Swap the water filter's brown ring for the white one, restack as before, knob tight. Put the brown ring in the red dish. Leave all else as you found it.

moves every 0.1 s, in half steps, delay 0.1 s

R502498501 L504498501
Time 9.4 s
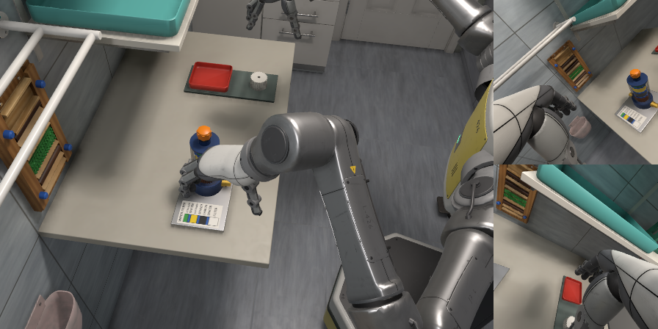C552 R518671492500600500408500538104t509490633i525612635m507613635r489613631e600643543 L494664363500600500592500462104t509510633i525388635m506387635r489387631e561660291

B500501506
B500503521
B500505539
B499506552
B499507555
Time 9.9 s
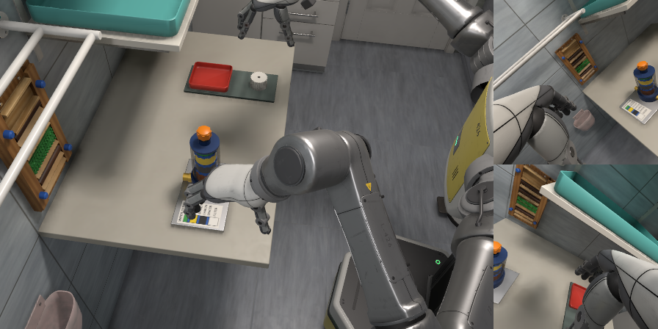C552 R512671480500600500405500531104t509490633i525612635m507613635r489613631e592643538 L498664349500600500595500469104t509510633i525388635m506387635r489387631e568660284

B500506547
B500504531
hold
hold
hold
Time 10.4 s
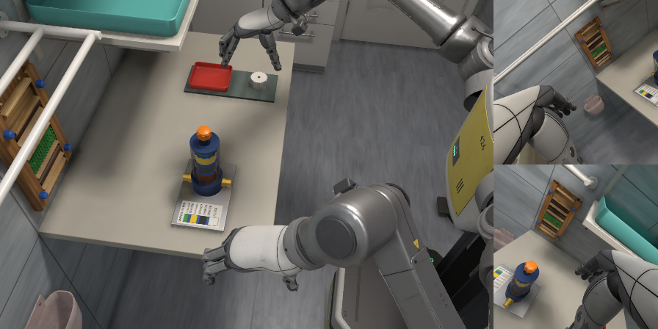C552 R505671459500600500402500520104t509490633i525612635m507613635r489613631e575643525 L506664327500600500598500480104t509510633i525388635m506387635r489387631e586660270

hold
hold
hold
hold
hold
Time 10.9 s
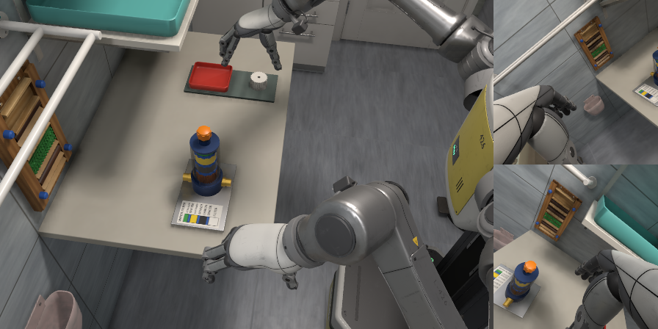C552 R505671459500600500402500520104t509490633i525612635m507613635r489613631e575643525 L506664327500600500598500480104t509510633i525388635m506387635r489387631e586660270

R504500504
hold
R502498500 E496501
E479503
E456506
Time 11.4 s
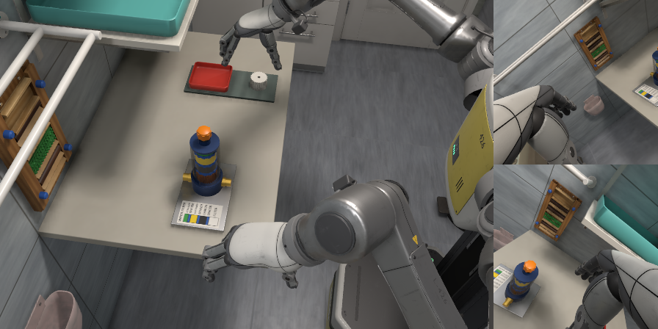C552 R505671459500600500402500520104t509490633i525612635m507613635r489613631e575643525 L506664328500600500598500480104t509510633i525388635m506387635r489387631e586660270

R504498504 E443507
E450507
hold
hold
hold
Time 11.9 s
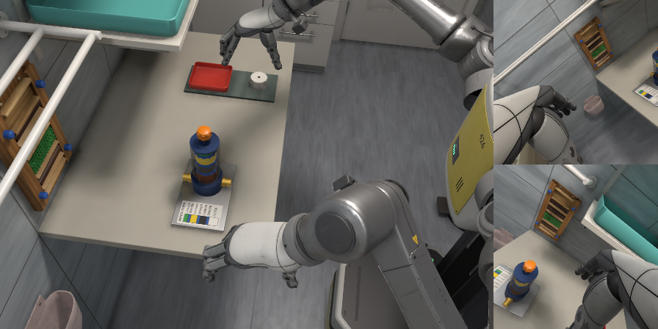C552 R505671459500600500402500520104t509490633i525612635m507613635r489613631e575643526 L506664328500600500598500480104t509510633i525388635m506387635r489387631e586660270

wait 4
Ri499500500m500498500
Ri497500500m499479498r499489501
Ri494500500m498453484r499455493
Ri493500500m500442458r500437468
Rm501459454r501447444
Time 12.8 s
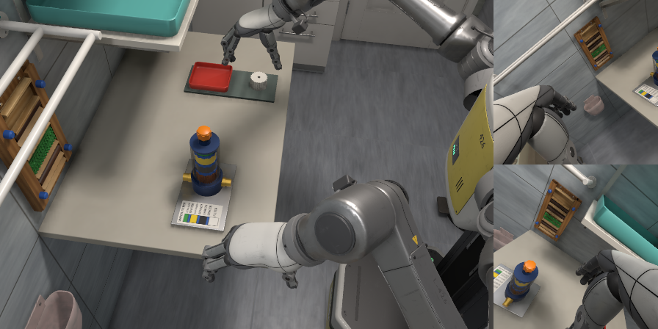C552 R505671459500600500402500520094t509490633i522612635m505588632r488595632e575643526 L506664328500600500598500480104t509510633i525388635m506387635r489387631e586660270

Rm502483467r502476450
hold
Rm500499493r500500492
Rm500500495r500500497
Rr500500499 Li499500500m500502500
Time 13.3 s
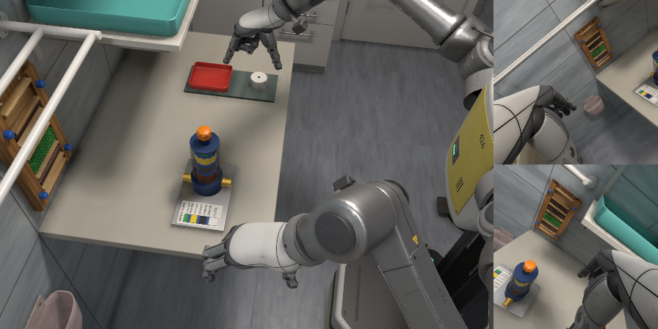C552 R505671459500600500402500520073t509490633i517611635m507547584r489543573e575643526 L506664328500600500598500480104t509510633i525388635m506387635r489387631e586660270

Li497500500m499521498r499511501
Li494500500m499547484r499545493
Li493500500m500558458r500563468
Lm501541454r501553444
Lm501517467r502524450
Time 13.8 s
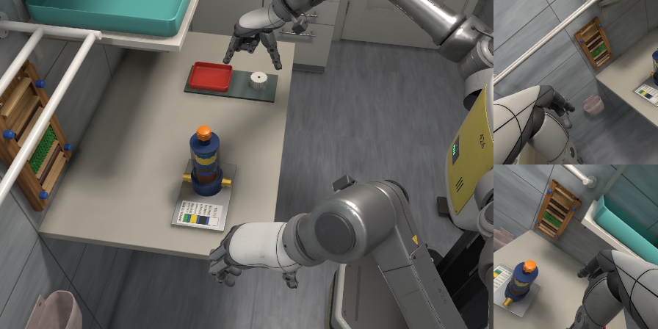C552 R505671459500600500402500520073t509490633i517610635m507547580r489543572e575643526 L506664328500600500598500480082t509510633i519388634m505436617r487433622e586660270

Lr501505473
Lm500501493r500500492
Rt500502501i499500500 Lr500500498
R499502498500504500500t501506501i499496501 L502502508504498501500r500500499
R494506495500508500500t501509501i499493501 L499510517509496501500
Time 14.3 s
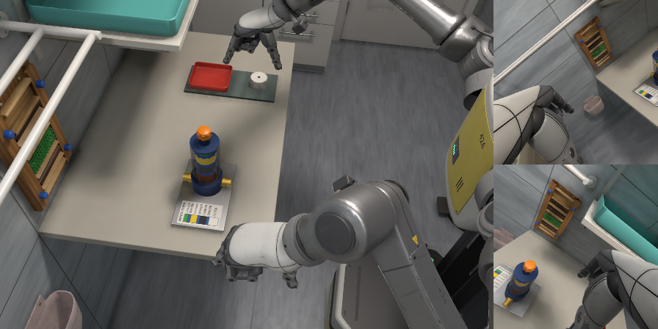C552 R505671459500600500402500520073t509490633i517610635m507547580r489543572e575643526 L506664328500600500598500480073t509510633i517389635m506453582r489457572e586660270

R486512488500518500500t501510500i500490500 L496522533518494503500m500500499
R479520479500528500500i500490499 L493532550526490504500
R472526471501534502500i500491499 L490540562533488504500
R470528470501536502500t500502499i500491500 L489546566537486503500
R470530472501536502500t501506500i500491500 L490546568539486505500
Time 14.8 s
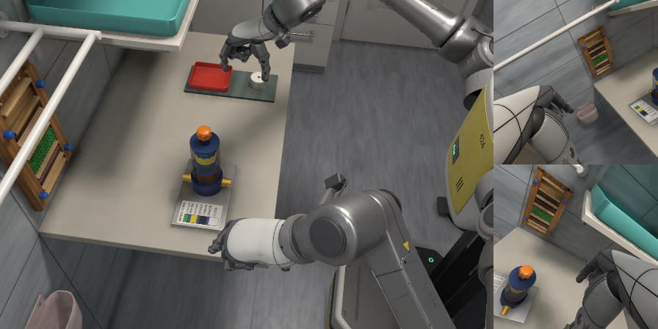C552 R500676455500600500408500538053t511502634i516596635m507547580r489543572e570643517 L504671338497598518599505488073t509510633i517389635m506453580r489457572e585666270

R470530472501536502500t501509500i500490500 L490546570537486505500
R470528472501536502500t502510500i500495500 L490546570537486505500
R470528472500538500500t501510500i500495500e474494422 L490548568537486505500
R470530470500538500500t501510500i500496500e477496419 L490548568537486505500
R470528470501536502500t500503500i501494500r500500499e476502415 L490548568537486505500
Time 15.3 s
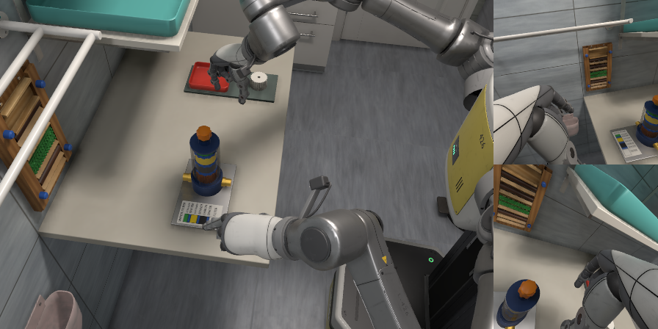C552 R491684447501600500426501567036t512513634i516584635m507547580r489543572e561643499 L500684358489586549599510504073t509510633i517389635m506453580r489457572e581684271

R468528472501536502500t500516497i502480496m500500497r500501497e479504412 L490548570537486503500
R468528472501536502500t500498500i500499500m500500501r501500500e483508407 L491548572537488503500
R470528472501536502500t500499500m500500501r500500501 L490548570537486505500
R472526471501536502500t499496501 L489550571537486505500t500498501i499501500
R478522477501528502500 L489548573537486505500t501494501i499504501
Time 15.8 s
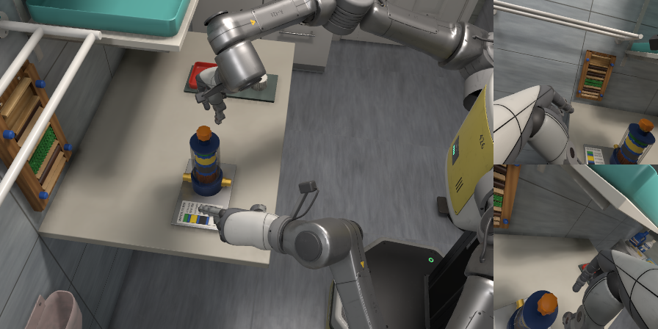C552 R481692438501600500453500588026t514520634i517577635m507547580r489543571e557644476 L496696377479565573598509520073t509510633i517389635m506453580r489457572e575713282

R487516485501520502500 L491550572535486506500i500504500
R494508495 L492550574535486506500t500497500
R500502500499504503500 L492550574537486505500i500499499
L488546575533486504500
R504498501 L483542574526488504500
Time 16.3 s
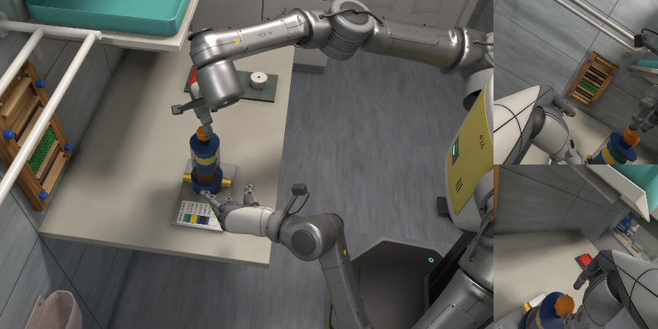C552 R477696434500600500468500595027t514521634i516580635m507547580r489543571e556648462 L492709396467536587594504534063t509505634i517398637m506453580r489457572e578747308

L480532571518492503500t499497501i500499500r500500499
R504498501 L479524565509496501500t500480503i501516501m500500497r500500497
L480514557t501498500i500494498m501500500r500499500e486508557
L483510545i500493497m500500501r500500501e485500538
L490506528500500500500t498502499i499497499m500500501r500500501
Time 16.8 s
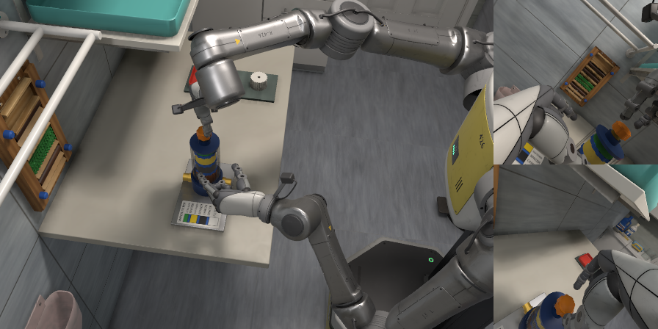C552 R477696434500600500468500595027t514521634i516580635m507547580r489543571e556648462 L486716414461523589592500540047t511493636i517407638m507453578r489457570e581760333

L498500513t500477500i501525500m500500497r500500497
Lt500501500i500501500m500500501r501500500
Lt499509498i500489498m500500501r500500501
hold
hold
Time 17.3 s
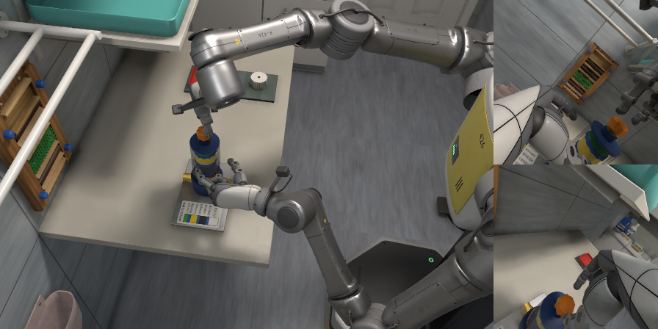C552 R477696434500600500468500595027t514521634i516580635m507547580r489543571e556648462 L485717418461523589592500540052t511496635i516403636m507453580r490457571e580760336

Li500498500
R508496504 L504496501
hold
hold
hold
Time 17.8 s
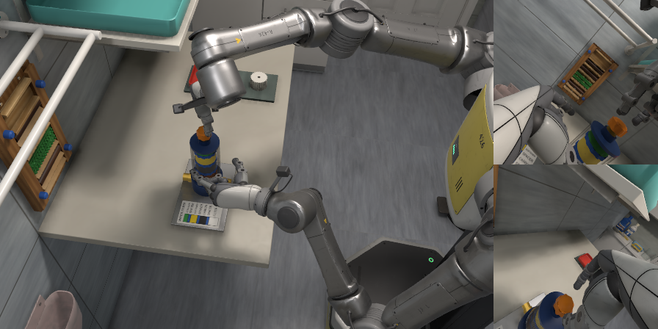C552 R478696434500600500468500595027t514521634i516580635m507547580r489543571e556648463 L485717418461523589592500540062t510502634i516395635m507453580r489457571e580760336

R503506503
R503516503
R503524503
R503526501t500502500i500499500
R503524501500500500500t501506500i500495500
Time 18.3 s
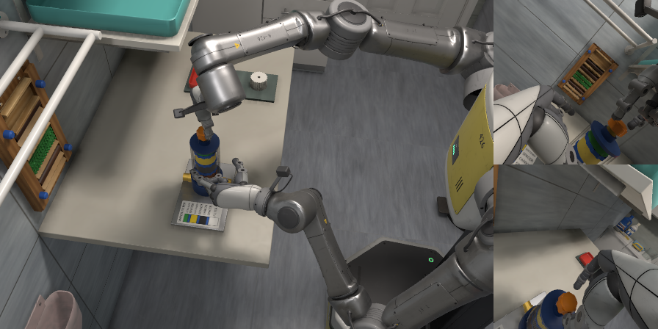C552 R478700435500600500468500595027t514521634i516580635m507547580r489543571e555650464 L485717418461523589592500540062t510502634i516395635m507453580r489457571e580760336

R503518503t502509500i500492500
R505510503t502510500i500490500
Rt500502500i500498500
Rt500508498i501493498m500500498r500500498
Rt501516495i502485495m500500496r500500497
Rt502521494i503481494r500500497
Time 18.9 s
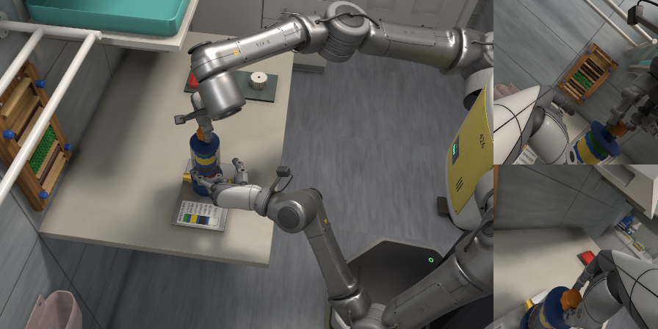C552 R478703434500600500468500595017t515527634i517573635m507547580r489544571e555652464 L485717418461523589592500540062t510502634i516395635m507453580r489457571e580760336

Rt501520494m500500497r500500497
Rt502522494i503480494m500500497r500500497
R501498502500492500500t502522494m500500497r500500497
R501498502500454500500t502522494m500500497r500501497
R501498502500414500500t502522494m500500497r500501497
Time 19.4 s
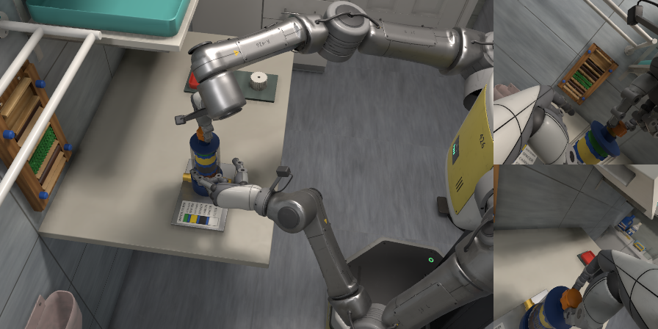C552 R478703434500600500466500594015t515528634i517572635m507547574r489544566e555652465 L485717418461523589592500540062t510502634i516395635m507453580r489457571e580760336

R503498503500394500500t502522493m500500497r500501497
R503498503498388501500t502522493m500500497r500501497e513510622
R503498501498388501500t502522494m500500497
R503498501498394501500t502522494m500501498r500501498
R503498501498434501500t502522494m500501498r500501499
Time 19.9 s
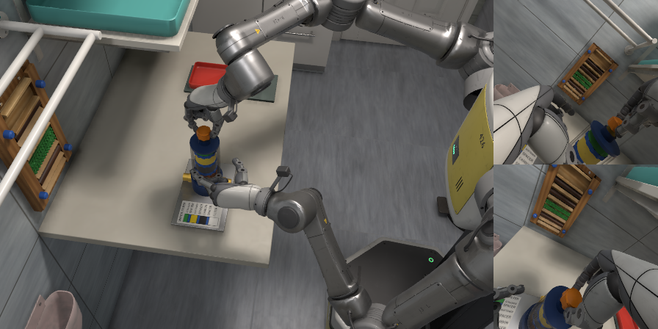C552 R478703435500600501405500531015t515529634i517572635m507547569r489545561e558651494 L485717418461523589592500540062t510502634i516395635m507453580r489457571e580760336

R504498501498474501500t502521493i502479493
R504498499t502521493
Rt502518495i502482495
Rt501511498i502489498
Rt500508498i501491498
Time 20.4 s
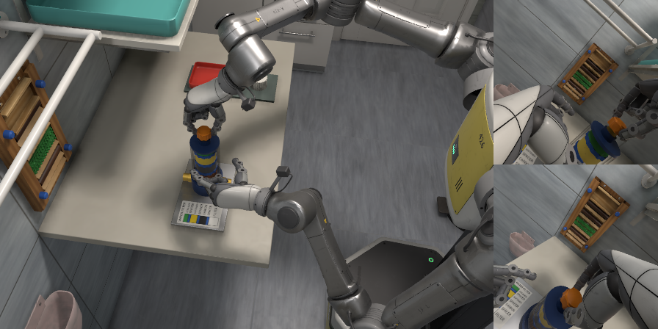C552 R478703435500600500400500502015t515529634i516572635m507548567r489546560e559654502 L485717418461523589592500540062t510502634i516395635m507453580r489457571e580760336

R504498499t500508498
Rt500508498
Rt501509498
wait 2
Rt500504499i501495499
R506500500t500499500i500499500
R508500500i500501500
R508498500t500499500
R509498501t500498500i501499500
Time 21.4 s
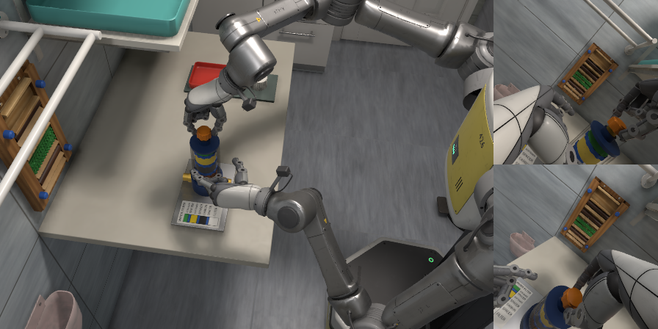C552 R478703434500600500400500502018t515528634i515576636m507548567r489546560e559654502 L485717418461523589592500540062t510502634i516395635m507453580r489457571e580760336

R511500501i501499500
R515502493t499495500i500502499m500500501
R519502486t499495500i500502499m500499506r500498505
R523502480t499495500i501500499m500498508r500499506
R528500476i502496500m500498508r500500507
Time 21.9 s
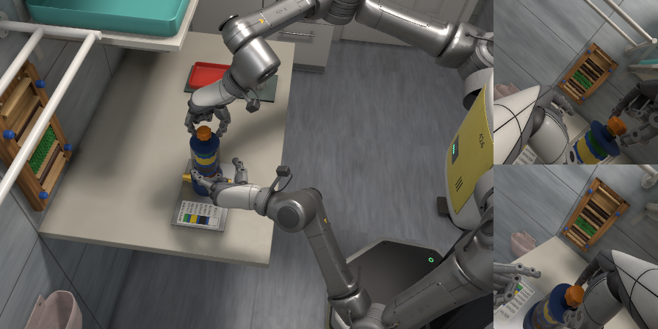C552 R480704433500600500400500502026t514524634i515584635m507548569r489546561e559654502 L485717418461523589592500540062t510502634i516395635m507453580r489457571e580760336

R534500483i502493500m500500506r500499506
R538500494i501490500m500501504
R537500511i500488499m500501503r500499503
R531498526i500489499
R518498538i499493499r500500501
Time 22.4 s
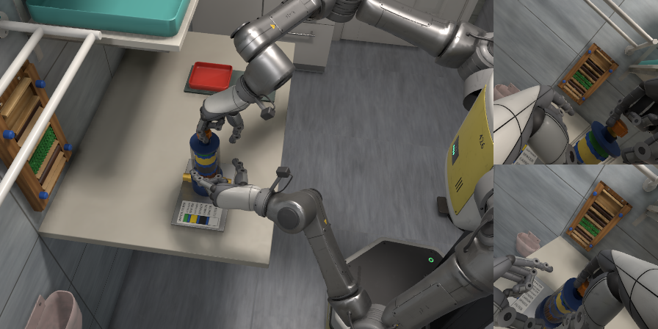C552 R488704429499600500400499501027t514521634i518581635m507547579r489544570e560652504 L485717418461523589592500540062t510502634i516395635m507453580r489457571e580760336

R505498542i498498500
R489500539i498503500
R477500532i498507501
R469502520i498510501
R464502507i498513502
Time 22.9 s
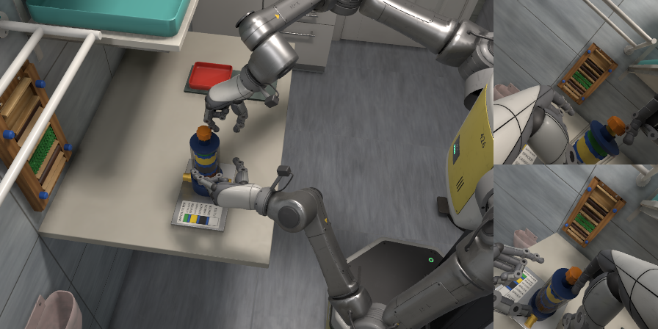C552 R489704438500600500400500502021t514521634i517569634m507547580r489544571e563652511 L485717418461523589592500540062t510502634i516395635m507453580r489457571e580760336

R467502489i499513502
R473500475i499511501
R487496466
R499496463i501502500
R513496467i501499500
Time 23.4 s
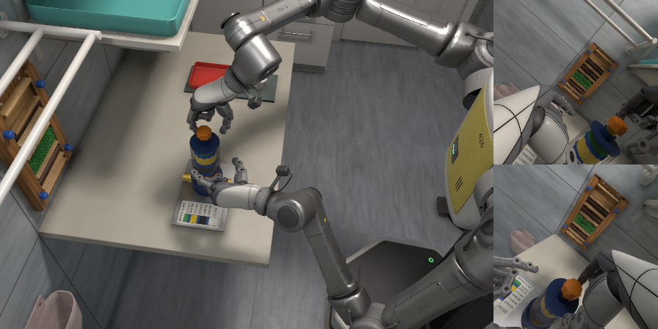C552 R481704436500600500400500502030t514521634i515586636m507547580r489544571e560654504 L485717418461523589592500540062t510502634i516395635m507453580r489457571e580760336

R523496474i501496500
R533496485i501494500
R537496497i501491500
R535498512i501489499
R531498526i500488499
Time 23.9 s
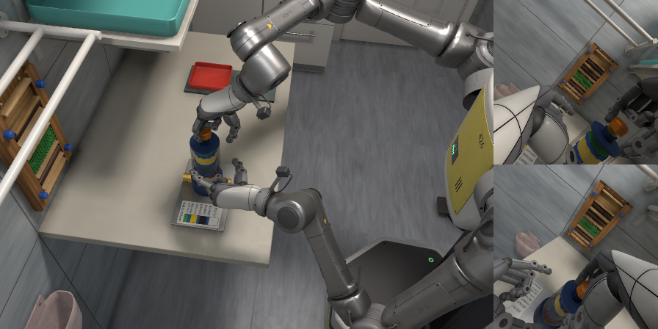C552 R486704429500600500400500502031t514521634i517589636m507547580r489544571e560652503 L485717418461523589592500540062t510502634i516395635m507453580r489457571e580760336

R519498540i499491499
R505498544
R490502541i498501500
R477502534i497505500
R467502523i497509501
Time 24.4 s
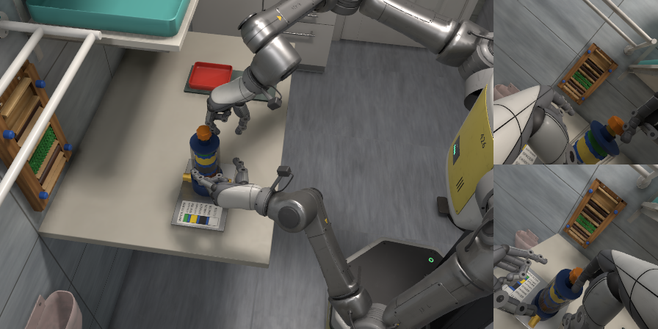C552 R490703436499600500400499501022t514521634i518571634m507547580r489544571e563652510 L485717418461523589592500540062t510502634i516395635m507453580r489457571e580760336

R464502507i497512501
R467502489i498512501
R474500477i499510501
R485498467
R499498463
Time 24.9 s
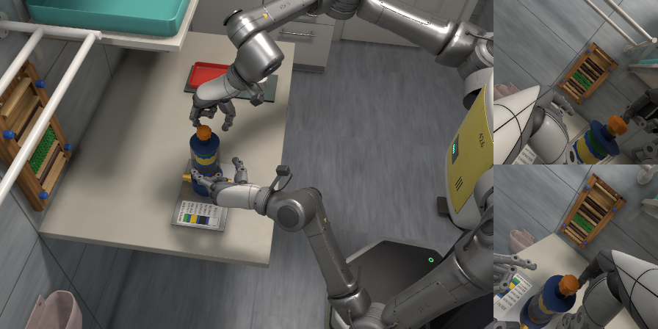C552 R482704438500600500400500502028t514521634i514584635m507547580r489544571e561653506 L485717419461523589592500540062t510502634i516395635m507453580r489457571e579760336

R513498467i501499500
R523496474i502496500
R533496485i502494500
R537498497i501491500
R537498511i500489500e507506523
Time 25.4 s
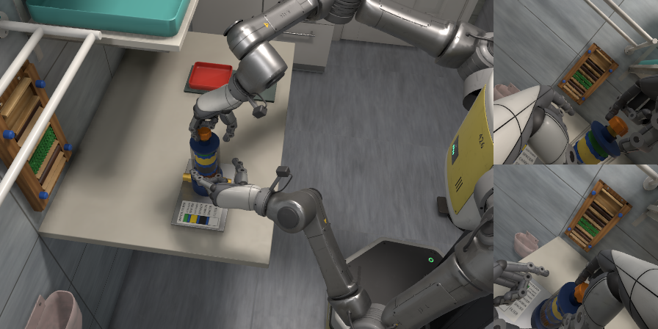C552 R484704430500600500400500502032t514521634i516589636m507547580r489544571e560652502 L485717418461523589592500540062t510502634i516395635m507453580r489457571e580760336

R532498528i500489499
R519498540i499492499
R504498545
R490502541i498502500
R477504534i498505500
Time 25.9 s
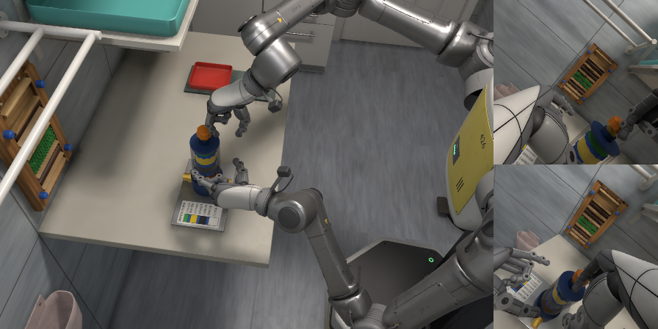C552 R491703434499600500400499501023t514521634i518573635m507547580r489544571e563652509 L485717418461523589592500540062t510502634i516395635m507453580r489457571e580760336

R469504520i498509501
R463504508i498512501
R465502490i498513501
R474500477i499511501
R487498466i500507501
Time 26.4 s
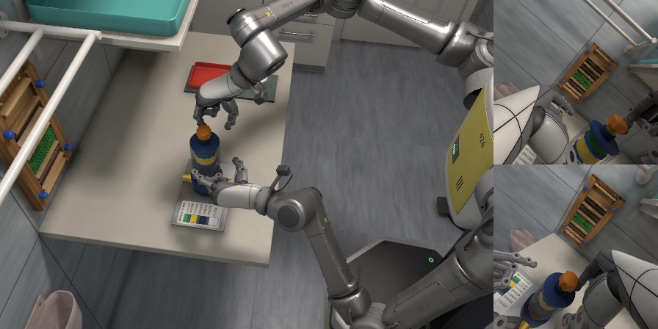C552 R483704439500600500400500502026t514521634i515579635m507547580r489544571e562654508 L485717419461523589592500540062t510502634i516395635m507453580r489457571e579760336

R499496463i501502501
R511496469i501498500
R524498476i501496500
R533498485i501494500
R537498497i501491500
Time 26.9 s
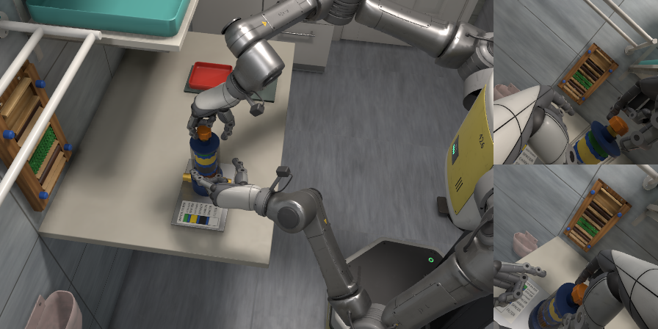C552 R483704430500600500400500502031t514521634i515589636m507547580r489544571e559653502 L485717418461523589592500540062t510502634i516395635m507453580r489457571e580760336

R535498512i501489499
R532496528i500488499
R519498540i499491499
R505498544i498496499
R490502541i497501500
